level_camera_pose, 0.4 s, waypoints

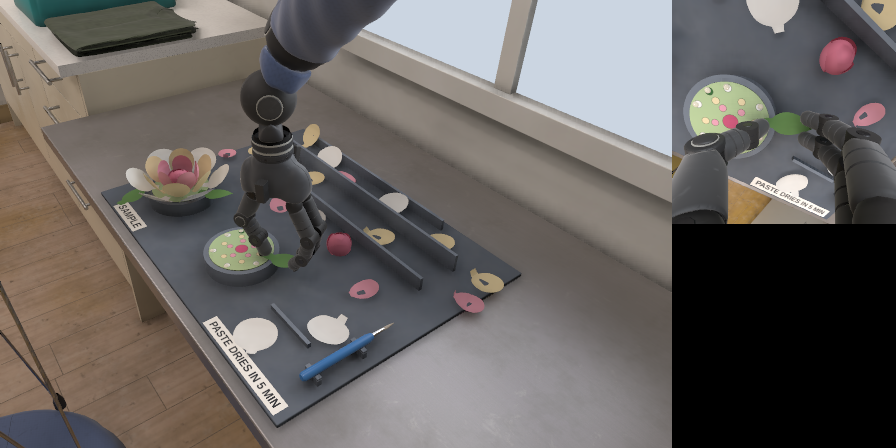R -73 574 701, 3 100 -1, 93 -4 -37, 39, tips 0 -31 177, 15 31 178, -15 30 178. Base. Camera 634, 2 60 80, 100 -3 0
R482644425503600499593496463039t500500500i500500500m500500500 B500500500

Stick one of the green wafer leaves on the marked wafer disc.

R482644425504600499593496463055t500490500i500506500m500506500
